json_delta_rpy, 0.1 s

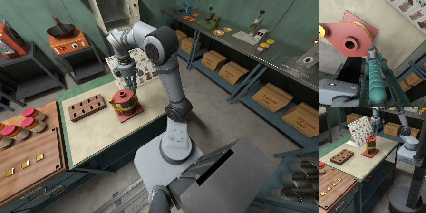R 505 4 225, 0 0 -100, 94 -33 0, 29. Base. Camera -2 129 747, 46 -31 -83, -56 -83 0

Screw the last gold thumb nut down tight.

{"arm": {"position": {"x": 0.4, "y": 0.0, "z": -0.1}, "rotation": {"roll": 0.3, "pitch": 0.1, "yaw": -11.1}, "grip": 0.16}}
